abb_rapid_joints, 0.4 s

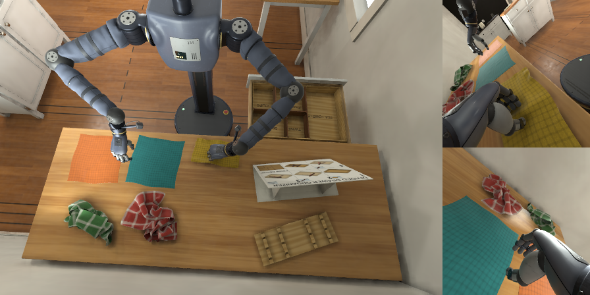R joints 84 61 -105 114 39 -57 76, 539 -267 218, 3 0 -100, 100 -6 3, 39, tips 15 20 125, 21 73 125, 4 74 125, -13 74 122, -28 76 109. L joints 79 49 -105 91 120 -46 -70, 489 164 161, 0 -2 -100, 5 100 -2, 24, tips 15 -25 125, 21 -63 126, 4 -64 125, -12 -61 122, -28 -67 110. Torso joints 745. Base. Camera 788 196 1202, -30 -1 -95, -7 100 1
T_ROB_R: MoveAbsJ [83.7,61.4,-104.9,114.2,39.1,-57.0,76.1], vmax, fine, tool0;
T_ROB_R: g_MoveTo 38.5;
T_ROB_R: Set_thumb [15.4,19.9,124.5];
T_ROB_R: Set_index [21.2,72.9,125.4];
T_ROB_R: Set_middle [3.9,73.8,125.2];
T_ROB_R: Set_ring [-12.5,73.6,121.5];
T_ROB_R: Set_little [-27.8,75.6,109.3];
T_ROB_L: MoveAbsJ [79.0,48.6,-105.5,91.5,120.4,-45.8,-70.2], vmax, fine, tool0;
T_ROB_L: g_MoveTo 23.6;
T_ROB_L: Set_thumb [15.1,-25.0,124.9];
T_ROB_L: Set_index [20.9,-63.3,125.6];
T_ROB_L: Set_middle [4.0,-63.8,125.3];
T_ROB_L: Set_ring [-12.3,-61.5,122.1];
T_ROB_L: Set_little [-27.9,-66.6,109.5];
Set_torso [744.7];
Set_base [0.0,0.0,0.0];

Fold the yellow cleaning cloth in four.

T_ROB_R: MoveAbsJ [83.7,61.3,-104.9,114.0,39.2,-56.9,76.1], vmax, fine, tool0;
T_ROB_R: g_MoveTo 38.0;
T_ROB_R: Set_thumb [15.3,20.1,124.5];
T_ROB_R: Set_index [21.2,73.0,125.4];
T_ROB_R: Set_middle [3.9,73.4,124.4];
T_ROB_R: Set_ring [-12.7,73.5,121.5];
T_ROB_R: Set_little [-27.7,75.4,109.5];
T_ROB_L: MoveAbsJ [78.5,48.5,-105.3,91.1,120.7,-45.8,-70.8], vmax, fine, tool0;
T_ROB_L: g_MoveTo 5.2;
T_ROB_L: Set_thumb [14.9,-36.2,124.1];
T_ROB_L: Set_index [20.9,-53.9,125.8];
T_ROB_L: Set_middle [3.9,-55.8,125.4];
T_ROB_L: Set_ring [-12.3,-51.7,121.5];
T_ROB_L: Set_little [-28.0,-56.7,109.5];
